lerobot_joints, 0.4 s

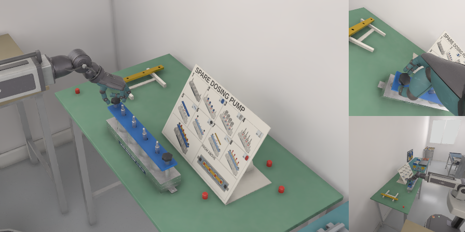R joints 1 89 16 -7 -53 12, 657 -11 138, 0 0 -100, 98 -18 0, 41, tips 15 19 122, 24 75 123, 7 76 123, -9 30 76, -18 32 67. Torso joints 695. Base. Camera 146 -1387 1220, 38 68 -63, 87 -49 -1
{"j1.pos": 0.7, "j2.pos": 89.3, "j3.pos": 16.4, "j4.pos": -7.2, "j5.pos": -53.0, "j6.pos": 12.0, "grip.pos": 44, "thumb_x.pos": 15.0, "thumb_y.pos": 19.2, "thumb_z.pos": 121.7, "index_x.pos": 24.1, "index_y.pos": 75.4, "index_z.pos": 122.9, "middle_x.pos": 6.6, "middle_y.pos": 75.8, "middle_z.pos": 123.2, "ring_x.pos": -8.6, "ring_y.pos": 30.2, "ring_z.pos": 76.0, "little_x.pos": -17.8, "little_y.pos": 31.5, "little_z.pos": 66.7, "t1.pos": 694.5, "forward.pos": 0.0, "left.pos": 0.0, "turn_left.pos": 0.0}

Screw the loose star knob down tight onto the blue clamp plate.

{"j1.pos": 9.9, "j2.pos": 89.4, "j3.pos": 58.5, "j4.pos": 29.8, "j5.pos": -65.9, "j6.pos": -54.9, "grip.pos": 44, "thumb_x.pos": 14.9, "thumb_y.pos": 19.4, "thumb_z.pos": 121.5, "index_x.pos": 24.1, "index_y.pos": 75.2, "index_z.pos": 122.8, "middle_x.pos": 6.7, "middle_y.pos": 75.7, "middle_z.pos": 123.2, "ring_x.pos": -9.1, "ring_y.pos": 30.9, "ring_z.pos": 77.5, "little_x.pos": -17.8, "little_y.pos": 32.5, "little_z.pos": 70.6, "t1.pos": 694.5, "forward.pos": 0.0, "left.pos": 0.0, "turn_left.pos": 0.0}
